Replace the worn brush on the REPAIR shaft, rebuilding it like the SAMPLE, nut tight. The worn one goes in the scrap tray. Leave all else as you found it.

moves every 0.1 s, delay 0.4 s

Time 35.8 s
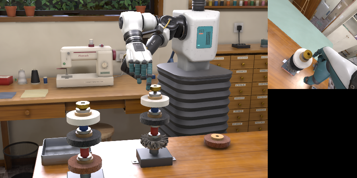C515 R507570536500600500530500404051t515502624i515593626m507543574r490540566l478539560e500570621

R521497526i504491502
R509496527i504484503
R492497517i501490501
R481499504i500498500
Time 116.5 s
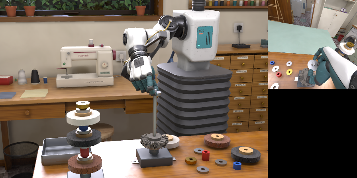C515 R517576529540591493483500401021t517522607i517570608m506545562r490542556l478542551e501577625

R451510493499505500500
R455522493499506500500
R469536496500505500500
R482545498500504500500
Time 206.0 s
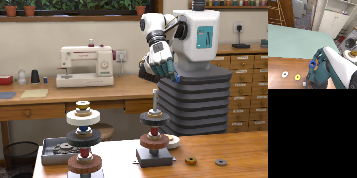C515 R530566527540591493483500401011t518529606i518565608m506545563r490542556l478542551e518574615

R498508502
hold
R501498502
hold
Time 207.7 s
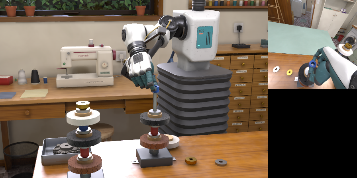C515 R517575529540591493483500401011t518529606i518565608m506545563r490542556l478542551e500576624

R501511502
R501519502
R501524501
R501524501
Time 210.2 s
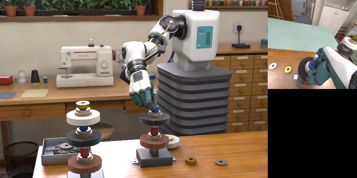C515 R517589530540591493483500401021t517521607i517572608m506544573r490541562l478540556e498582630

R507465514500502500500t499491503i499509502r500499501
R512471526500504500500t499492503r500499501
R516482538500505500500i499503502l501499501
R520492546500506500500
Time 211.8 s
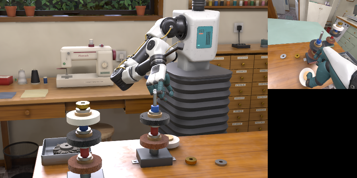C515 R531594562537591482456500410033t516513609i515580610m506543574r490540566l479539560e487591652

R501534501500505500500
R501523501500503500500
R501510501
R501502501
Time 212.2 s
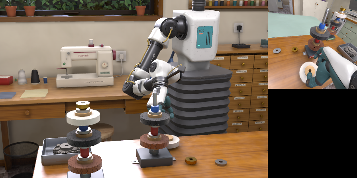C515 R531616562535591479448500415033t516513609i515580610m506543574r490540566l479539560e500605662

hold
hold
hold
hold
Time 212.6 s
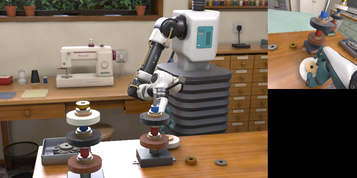C515 R532625562534591478445500417033t516513609i515580610m506543574r490540566l479539560e506610667

R501498499
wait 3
R501505501
R500511500
R500512500
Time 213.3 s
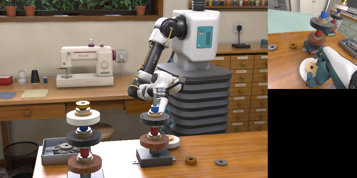C515 R532625562534591478445500417033t516513609i515580610m506543574r490540566l479539560e506610666

R501509500
R501507500
R501506501
R501503501
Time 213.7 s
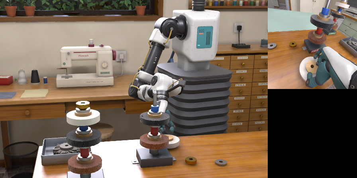C515 R531628562534591478445500417033t516513609i515580610m506543574r490540566l479539560e507610667

hold
Rt500504497i501495497
Rt501505497
hold
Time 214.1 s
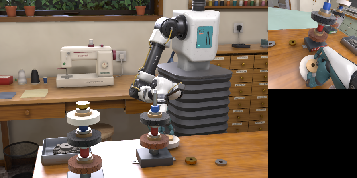C515 R531631562534591477445500416033t516514609i515580610m506543574r490540566l479539560e508611668

Rt500503500
Rt500505499i501494498m500500499r500500499l500500499
Rt500511497i502488496m500500497r500500497l500500497
Rt501515496i502484495l501500497
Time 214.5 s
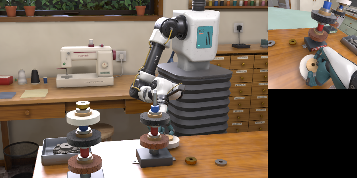C515 R531632562534591478445500417027t516517607i516576608m506543574r490540566l479539560e508611669

Rm500500497r500500497
Rt501515496m500500497r500500497l501501497
Rm500500497
Rm500500497r500500497l500500498
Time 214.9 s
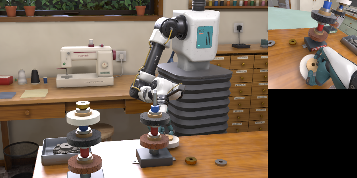C515 R531632562534591478445500417025t516519606i516575607m506543572r490540564l479539558e508611669

R501496500i503484494m500500497r500500497l500500498
R501487500
R501476501m500500497r500501498l500501498
R501464501
R501457500
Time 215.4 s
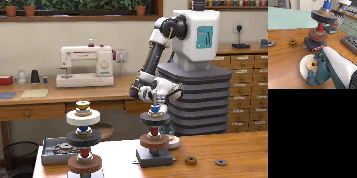C515 R531632562534591478445500417025t516519607i516575608m506543568r490540560l479540555e508611669

R501451500500497500500m500501498r499501499l500501499
R501448500500494500500
R500447500500493500500
R500447501500494500500m500501500r500501499l500501499
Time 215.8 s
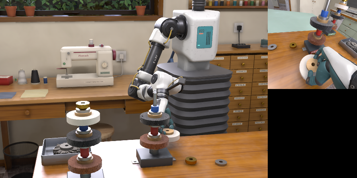C515 R531623562534591477445500417025t516519607i517575608m506543565r491540558l479540552e506609666

R501447501500494500500
R502446500500493500500
R502446499500493500500
R500446496500493500500
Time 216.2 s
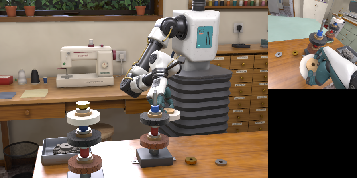C515 R531602562535591479450500413025t516519607i517575608m506544563r490541557l478541551e496600656

R496449488500492500500
R492455478500492500500
R488467467500491500500
R484479458500491500500
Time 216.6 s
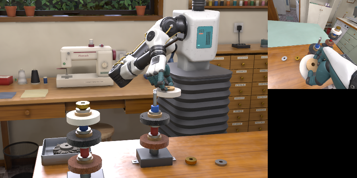C515 R531580562537591483459500409026t516519607i517575608m506545563r490542556l478542551e484584646

R481490454500492500500
R481498455499493500500
R484504462499495501500
R488507471499496501500
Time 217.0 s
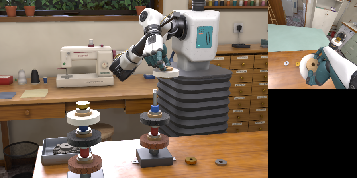C515 R527562553539591488470500404026t516519607i517575608m506545563r490542556l478542551e489575633

R493510483
R496513494
R498509500
R500502501
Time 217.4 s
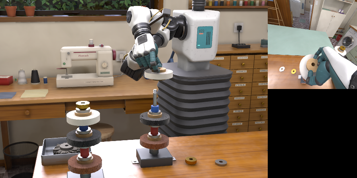C515 R520560534540591493481501402026t516519607i517575608m506545563r490542556l478542551e501571621

hold
hold
hold
hold
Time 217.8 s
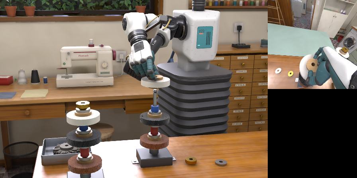C515 R517565529540591494483500401026t516519607i517575608m506545563r490542556l478542551e503572620

R500498503
hold
hold
hold
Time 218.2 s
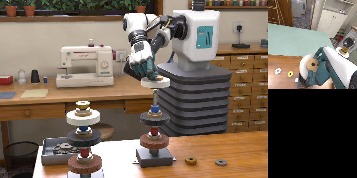C515 R518565529540591493483500401026t516519607i517575608m506545563r490542556l478542551e503572620

hold
R501500501
R501502501
R501504502
R501503502
R501503502t502515495r500501500
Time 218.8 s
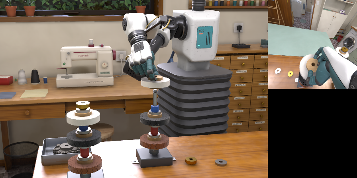C515 R517565529540591493483500401026t516519607i517575608m506545563r490542556l478542551e503572621

R501503502
hold
R501499501
hold
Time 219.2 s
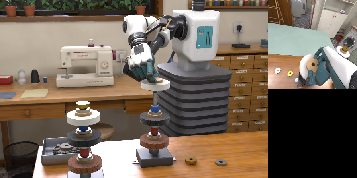C515 R517568529540591493483500401026t516519607i517575608m506545563r490542556l478542551e502573621

hold
R501504502
R501510502
R501514501
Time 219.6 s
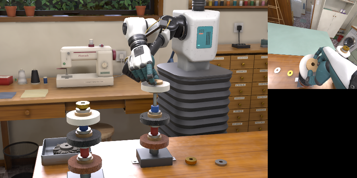C515 R517569529540591493483500401025t517519607i517575608m506545563r490543556l478542551e502574622

R501514501
R501514501
R501514502
R501511501
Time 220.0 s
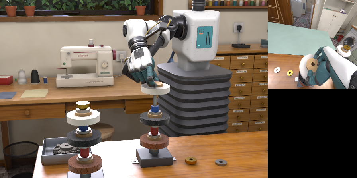C515 R517572530540591493483500401025t517519607i517575608m506545563r490543556l478542551e501575623

R501508501
R501503501
R502500502
hold
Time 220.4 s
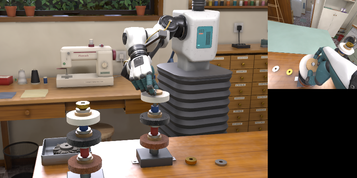C515 R517578529540591493483500401025t518519607i517575608m506545563r490543556l478542551e500578626

hold
Rt500511497i501488497
Rt500504499i500496499
Rt500499500i500501500
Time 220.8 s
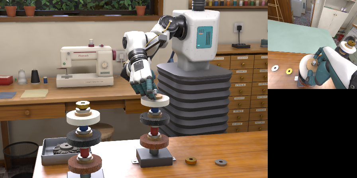C515 R517581530540591493483500401025t517519607i517575608m506545563r490543556l478542551e500579627

Rt499497501i500503500
Rt500495503i500504502
hold
Ri500502502m500500501
hold
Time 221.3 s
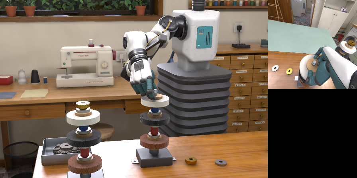C515 R518581529540591493483500401027t517519607i516576608m506545563r490543556l478542551e500579627

R500499501i499501501
R500493501t499499501
R501486501
R501478501m500499502r500499502l500499502
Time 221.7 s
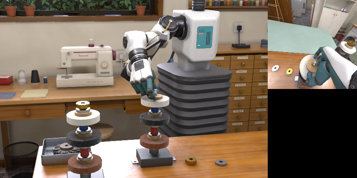C515 R518581530540591493483500401032t517515609i516580610m506545563r490543556l478542551e500579627

R503472502t499501498i500498498m500498510r500497510l501497509
R515470501t499504499i500495499r500498509l501497508
R529473499t500502497i501498497m500500507r500499507l501499506
R542482497t500505499i501495498m500500501r500500501l500500501
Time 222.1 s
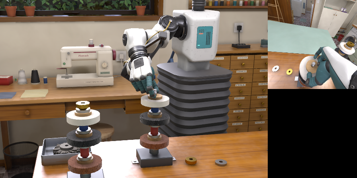C515 R518578529540591493483500401034t516514610i515581611m506545564r490543556l478542551e500578626

R550492496t500500498i500501498m500500501r500500501l500500501
R552498496t500499499
R551500497
R550507497i500501500
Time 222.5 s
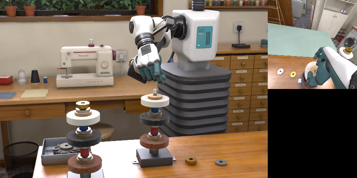C515 R525567529540591493483500401028t516516608i516577608m506543574r490540566l479539559e507575620

R547516497
R539528498
R531538499
R522545499
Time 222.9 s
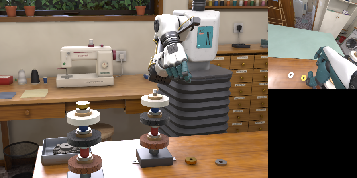C515 R547567527540591493483500401029t516516607i516578607m506543574r490540566l479539560e528577614

R516548500
R513548500
R512549500
R513548501
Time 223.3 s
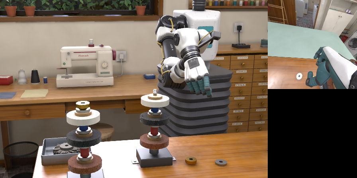C515 R563581525540591493483500401029t516516607i516578607m506543574r490540566l479539560e542582617

R513548501
R512546500
R510544500
R509533501
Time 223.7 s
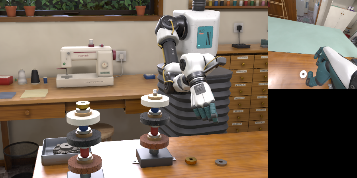C515 R568602525540591493483500401029t516516607i516578607m506543574r490540566l479539560e546591624

R506522501
R503509501
hold
R501498501
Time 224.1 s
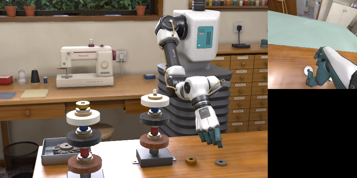C515 R573623524540591494483500401029t516516607i516578607m506543574r490540566l479539560e549596630

hold
R501500501
R501509501
R500518501
R500520501
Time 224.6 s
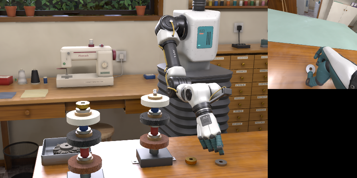C515 R574627524540591493483500401029t516516607i516578607m506543574r490540566l479539560e550597631

R501517501
R501513501
R500510502
hold
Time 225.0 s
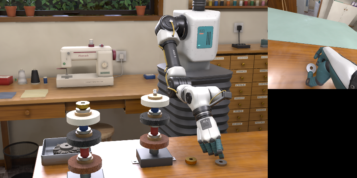C515 R574631524540591493483500401029t516516607i516578607m506543574r490540566l479539560e550598631

R500500501
hold
R501498501t501510500i501490501
Rt500503500i500497500m500500499r500500499l500500499
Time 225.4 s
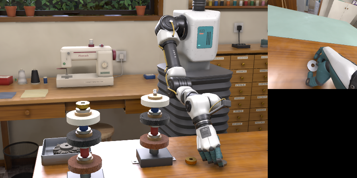C515 R574638524540591493483500401029t516516607i516578607m506543574r490540566l479539560e550598632

Rt501507498i501493498m500500497r500500497l500500498
Rt501511496i502490495l501500497
Rt501512496i502489496m500500497r500500497
Rm500500497r500500497l501501497
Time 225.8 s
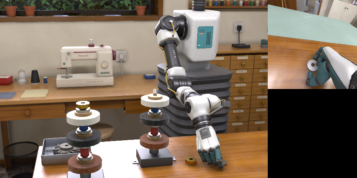C515 R574639524540591493483500401026t516518607i516576608m506543574r490540566l479539560e550598632

Rt501512497i502488497m500500497r500500497
Rm500500497r500500497l500500498
Rm500500497r500500497l500500498
R500492501
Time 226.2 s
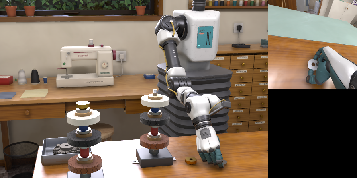C515 R574639524540591493483500401020t517523606i517572607m506543571r490540563l479539557e550598632

R500482501i501488495m500500497r500501498l500501498
R500469501
R499460501
R496454502t500512495m500501498r499501498l500501499
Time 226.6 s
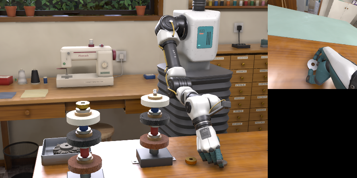C515 R574639524540591493483500401019t517523607i517572608m506543567r490540560l479540554e550598632

R493450502
R490448502
R488448502m500501499r500502499l500501499
R488448502
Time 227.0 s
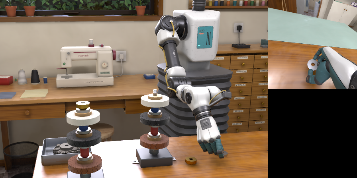C515 R574628524540591493483500401019t517523607i517572607m506543564r491541558l479540552e549597631

R488448502
R489448503
R488448503
R484450503
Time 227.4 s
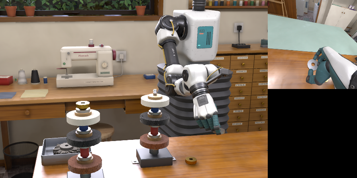C515 R570607525540591493483500401020t517523607i517572607m506545563r490542556l478542551e547594627

R477452503
R469459504
R461470505
R455481506
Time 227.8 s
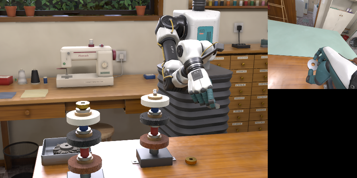C515 R564585525540591493483500401020t517523607i517572607m506545562r490543556l478542551e544586620

R450489506
R450496507
R450498507
R455501506
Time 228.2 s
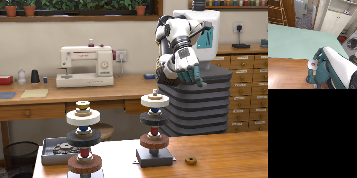C515 R551569526540591493483500401020t517523607i517572607m506545562r490543556l478542551e534578615

R463504505
R475508504
R488512502
R497510501
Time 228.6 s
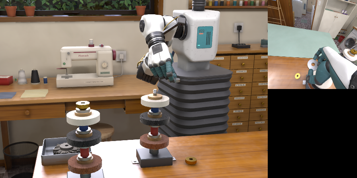C515 R530567528540591493483500401020t517523607i517572608m506545562r490543556l478542551e513575617

R500504501
hold
hold
R500498502
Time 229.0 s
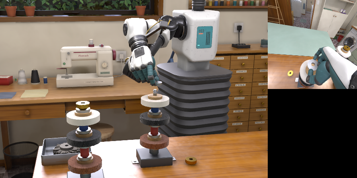C515 R518571529540591493483500401020t517523607i517572608m506545562r490543556l478542551e502574622

R500500502
R500502503
R501503502
R501503502
